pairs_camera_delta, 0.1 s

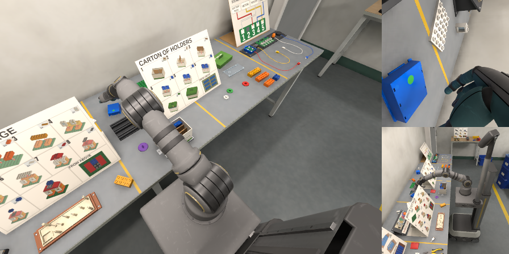R -410 -138 842, -21 -5 98, -94 27 -19, 42, tips 12 2 104, 12 77 105, 5 36 62. Base. Head -40 55. Camera 1467, 0 -58 -82

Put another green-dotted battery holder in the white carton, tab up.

position x=+2 y=+6 z=+10 rotation rx=+0.0 ry=+0.3 rz=+0.4 thumb thumb_x=+0 thumb_y=+0 thumb_z=+0 index index_x=+0 index_y=+0 index_z=+0 middle middle_x=+0 middle_y=+0 middle_z=+0 | base forward=+0 left=+0 turn_left=+0.0
